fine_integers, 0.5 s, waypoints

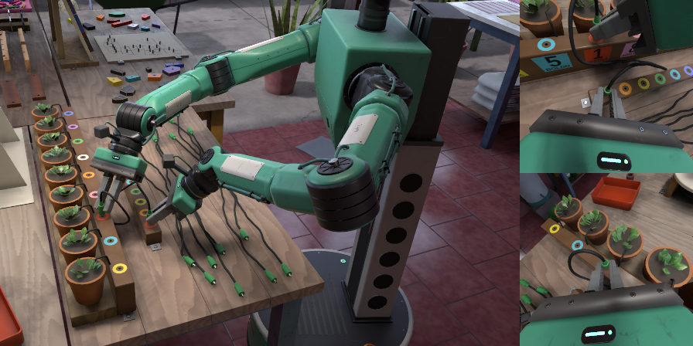R 680 330 102, 30 64 -71, 91 -42 0, 12. L 575 311 59, 70 -6 -71, -8 -100 0, 12. Camera 465 1272 803, -11 -84 -54, -99 8 8
68019,32981,10207,-21675,-13960,-8981,1235,57549,31104,5948,28664,-1173,11882,1246

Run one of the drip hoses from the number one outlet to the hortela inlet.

67926,32927,9045,-21704,-13980,-8917,41,57464,31248,4893,28748,-1161,11660,0
